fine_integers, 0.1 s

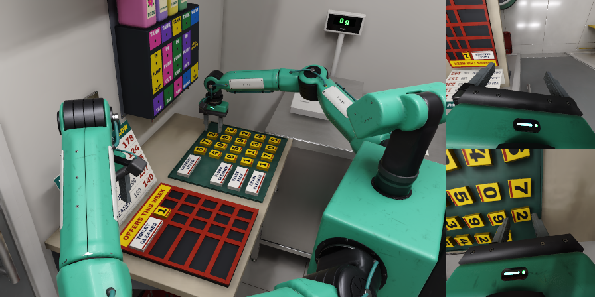R 752 -415 950, 0 0 -100, 97 26 0, 49. L 521 359 1211, 0 0 -100, 0 100 0, 110. Camera 65 701 1730, 41 -72 -56, -85 -52 5
75224,-41524,94953,19118,24889,-38,4871,52067,35889,121072,3,-31392,-17,11000

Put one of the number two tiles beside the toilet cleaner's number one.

75215,-41583,94854,19137,24914,84,5271,52029,35924,121081,0,-31396,1,11000
